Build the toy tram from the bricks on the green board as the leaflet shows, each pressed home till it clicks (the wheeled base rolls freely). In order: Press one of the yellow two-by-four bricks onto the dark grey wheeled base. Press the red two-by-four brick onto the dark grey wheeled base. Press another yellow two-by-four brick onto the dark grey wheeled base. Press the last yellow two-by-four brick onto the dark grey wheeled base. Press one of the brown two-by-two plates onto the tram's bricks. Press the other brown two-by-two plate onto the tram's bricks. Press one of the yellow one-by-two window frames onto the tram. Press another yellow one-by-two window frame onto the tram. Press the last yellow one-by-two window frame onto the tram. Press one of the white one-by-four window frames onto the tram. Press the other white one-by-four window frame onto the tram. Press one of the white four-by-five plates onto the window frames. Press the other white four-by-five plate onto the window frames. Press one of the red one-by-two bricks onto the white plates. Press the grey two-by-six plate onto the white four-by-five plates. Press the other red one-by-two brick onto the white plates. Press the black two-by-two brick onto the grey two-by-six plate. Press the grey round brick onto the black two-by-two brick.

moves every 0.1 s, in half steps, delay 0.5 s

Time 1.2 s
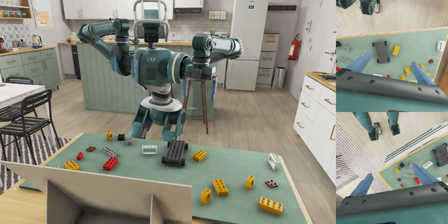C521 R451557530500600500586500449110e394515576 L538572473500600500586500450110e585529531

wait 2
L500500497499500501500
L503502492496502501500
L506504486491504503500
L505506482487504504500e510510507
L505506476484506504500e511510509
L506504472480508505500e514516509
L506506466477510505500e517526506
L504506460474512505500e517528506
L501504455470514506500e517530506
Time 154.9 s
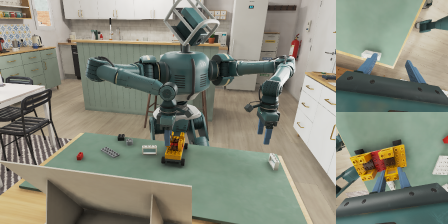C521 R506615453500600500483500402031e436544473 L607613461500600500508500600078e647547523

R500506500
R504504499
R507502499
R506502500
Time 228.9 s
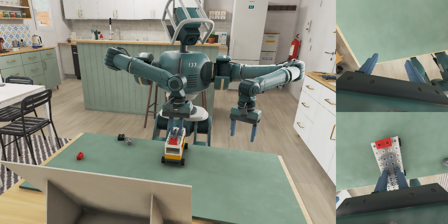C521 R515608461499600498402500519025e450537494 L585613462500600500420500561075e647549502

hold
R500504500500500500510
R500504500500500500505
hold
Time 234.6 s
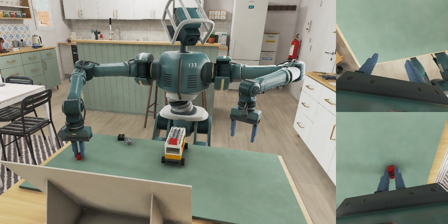C521 R413632454500600501400500501015e403556525 L585613462500600500420500561075e648549502

R518466505500498500500
R535456508500494500500
R561454514500486500500
R583458520500478500500e503472503
R597464523500466500500e507472496
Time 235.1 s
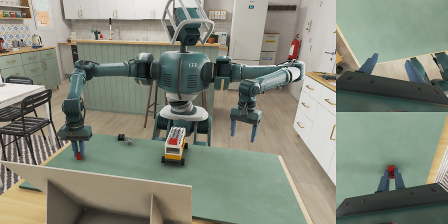C521 R413630454500600501400500501014e403555525 L585613462500600500420500561075e648549502

R604470525501458499500e513478485
R610472525501452499500e517482478
R610472525501452499500e520482475
R607470525501450499500e526480469
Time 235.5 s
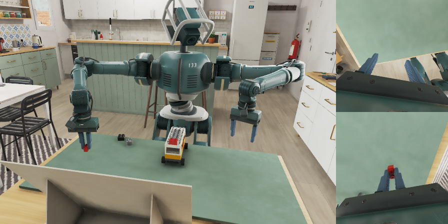C521 R423621456500600500400500494014e403552526 L585613462500600500420500561075e648549502

R607470525501450499500e530478465
R607472525501452499500
R608472527499452499500
R607472525499452499500
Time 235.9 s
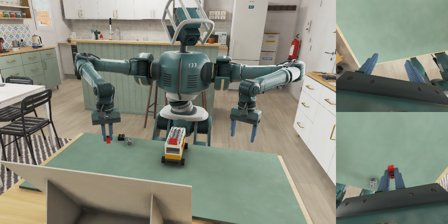C521 R446615462499600500407499463014e405547524 L585613462500600500420500561075e648549502

R607470525501452499500
R607470525501452499500
R607472525500452500500e569476456
R607474525500456500500e572476459
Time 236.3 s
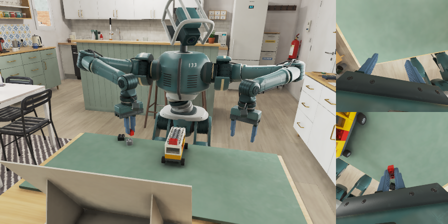C521 R468609467499600500426500432014e412542516 L585613462500600500420500561075e647549502

R603478524501462499500e574482462
R591486520500474497500
R576498519499484499500
R552516511499492499500
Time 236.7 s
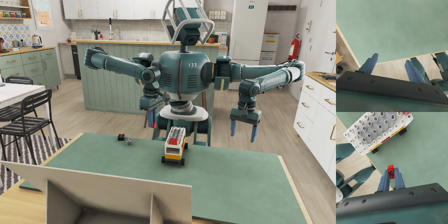C521 R491602473500600500455500411014e423538507 L585613462500600500420500561075e647549502

R531528506
R513530505
R503524503
R500512500
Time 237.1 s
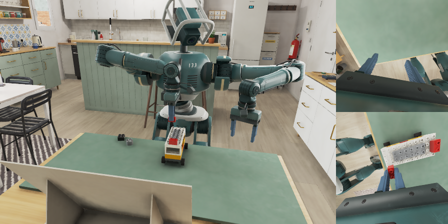C521 R512598477500600500478500402014e439534499 L585613462500600500420500561075e647549502

R500504500
hold
hold
hold
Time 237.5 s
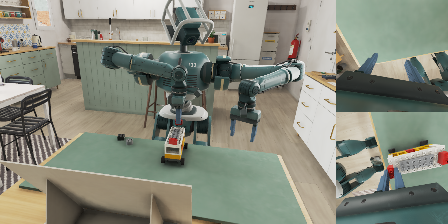C521 R518604479500600500480500402014e446536495 L585613462500600500420500561075e647549502

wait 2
R497506497501498501500
R496510496
R496512498
R499508499
R501506499500498500500
R504504499501496501500
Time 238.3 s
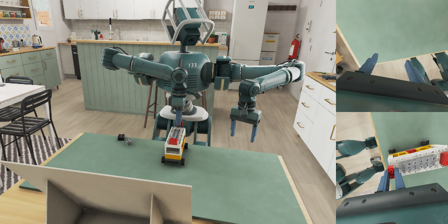C521 R518605479500600500480500402014e446537495 L585613462500600500420500561075e648549502

R500504500500500503500
R497504500500504500500
hold
R499506501500498500500
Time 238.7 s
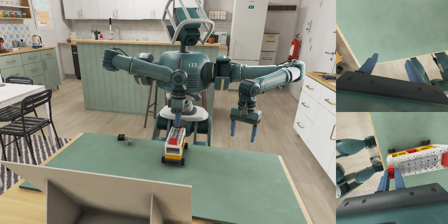C521 R517607478500600500481500402014e446538495 L585613462500600500420500561075e648549502

R500512500
R499518501
R499514501
hold
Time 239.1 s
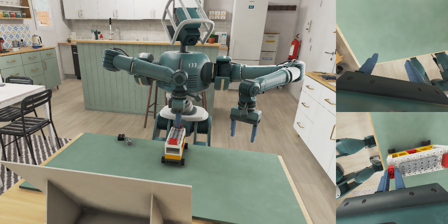C521 R518607478499600500481500402014e446538494 L585613462500600500420500561075e648549502

R499510501
R499506501
R499504501
R500502500
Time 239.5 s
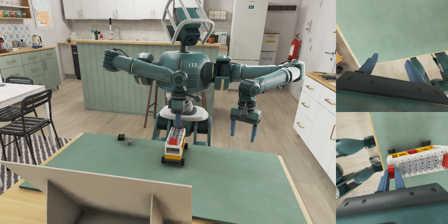C521 R518608478499600500482500402014e446539494 L585613462500600500420500561075e648549502

hold
hold
hold
hold
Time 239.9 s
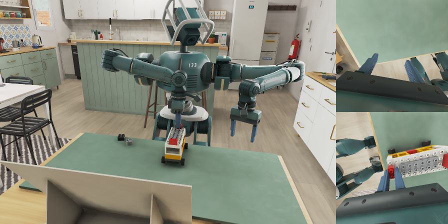C521 R518608478500600500482500402014e446539494 L585613462500600500420500561075e648549502

hold
R499502501500500500512
hold
R500500500
hold
R500494500
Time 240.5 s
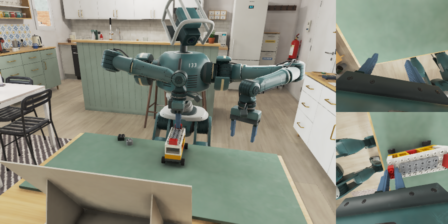C521 R518608478499600500482500402014e446539494 L585613462500600500420500561075e648549502

R500488500
R500476500
R497464500
R486464503
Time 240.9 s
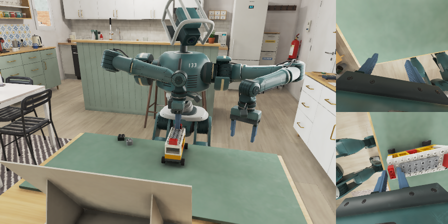C521 R517608478499600500482500402026e446539494 L585613462500600500420500561075e648549502

R469474508
R447488514501496501519
R426500518501494501500
R412512523500492500500
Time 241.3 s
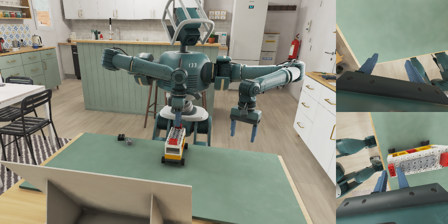C521 R517604478499600500482500402026e446538495 L585613462500600500420500561075e648549502

R403522526500490500500e411512552
R399526527500488500500e414516560
R400526526500488500500e415524567
R399528527500488500500e419530575
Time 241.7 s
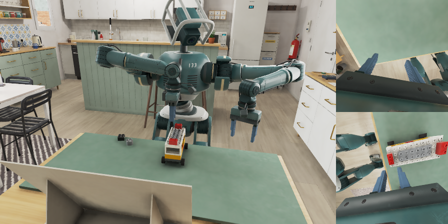C521 R509600481499600500484500401034e440535498 L585613462500600500420500561075e648549502

R400526526501488501500e426530579
R400526526501488501500e434528585
R402528525500488500500
R406532523500490500500
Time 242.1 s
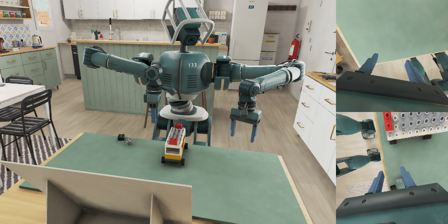C521 R488604486500600500491500400045e421538509 L585613462500600500420500561075e648549502

R415538524501492501500
R436542517501494501500
R460546510
R480540505
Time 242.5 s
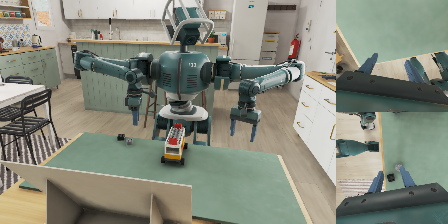C521 R467610491500600500500500400045e404544526 L585613462500600500420500561075e648549502

R493528501499500501500
R499518499
R500508500
hold
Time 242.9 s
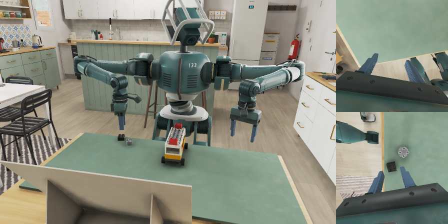C521 R450618496500600501506501400045e395552544 L585613462500600500420500561075e648549502

hold
hold
hold
hold
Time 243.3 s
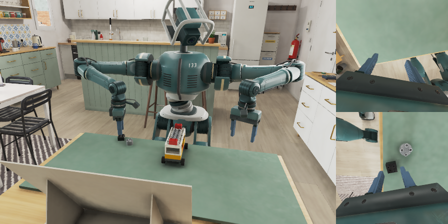C521 R449624496500600500506500400045e395555545 L585613462500600500420500561075e648549502

hold
R500504500
R500510500
R500516500501504499500
R500522500
R500526500499502499500
R500526500
R500520500
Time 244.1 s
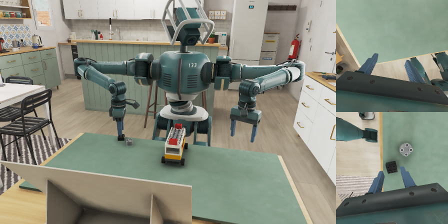C521 R449625496499600500506500400045e395555546 L585613462500600500420500561075e648549502

R500514500
hold
hold
R500500500500500500474
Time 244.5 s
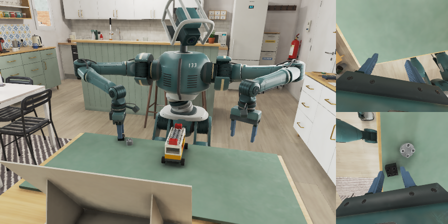C521 R449630496500600500504500400045e395557545 L585613462500600500420500561075e648549502

hold
hold
hold
hold
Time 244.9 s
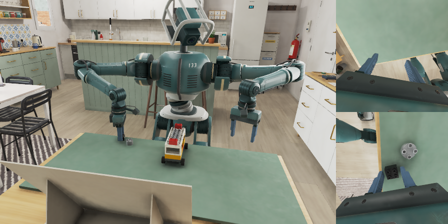C521 R449632496500600500504500400045e395558545 L585613462500600500420500561075e648549502

hold
hold
hold
R500490500e503488497
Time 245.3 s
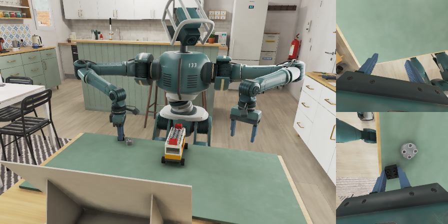C521 R449632496500600500504500400031e395558545 L585613462500600500420500561075e648549502

R501480499e503484497
R511466495e504484490
R523454486500502500500e508484479
R544448474500504500500e520476451
R564448463501506501500
R580452457501508501500
R586458454500510500500
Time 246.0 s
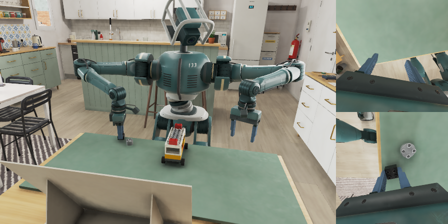C521 R449630496500600500504500400030e395556544 L585613462500600500420500561075e648549502

R587460452499512499500
R587460450499512499500e565468421
R587462450499510499500e570468428
R589462451500510500500e577470432
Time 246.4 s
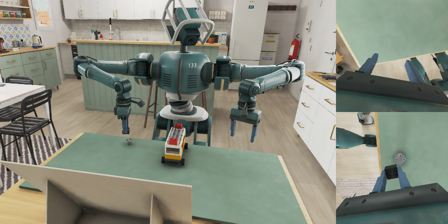C521 R458619491500600500502500400030e399551535 L585613462500600500420500561075e648549502

R589462451500510500500
R586462451499510499500
R586464451499510499500
R583470454500508500500
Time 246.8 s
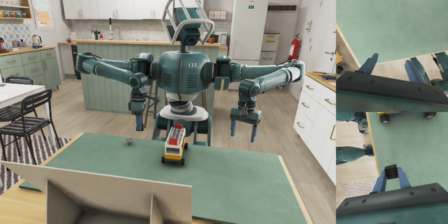C521 R476610481500600500493500400030e411545516 L585613462500600500420500561075e647549502

R574482459500506500500
R560496467499504499500
R539512480
R521526488
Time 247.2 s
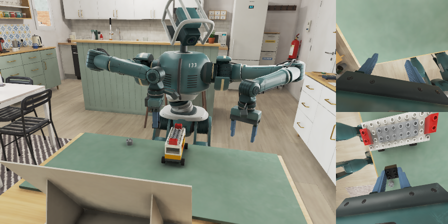C521 R496602470500600500486500401030e429539503 L585613462500600500420500561075e647549502

R507528493
R501522499
R500512500
hold
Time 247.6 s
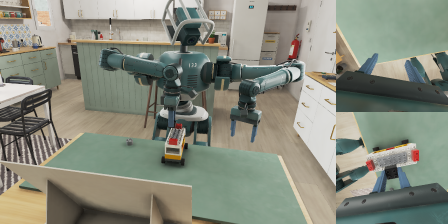C521 R511598462500600501481501402030e445538495 L585613462500600500420500561075e647549502

hold
hold
R499500501
hold
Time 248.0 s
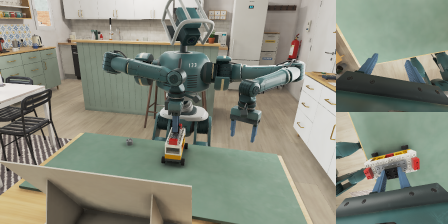C521 R514603460500600500481500402030e447541493 L585613462500600500420500561075e648549502

R500500500
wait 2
R501504501499502501500
R500508503
R499508501
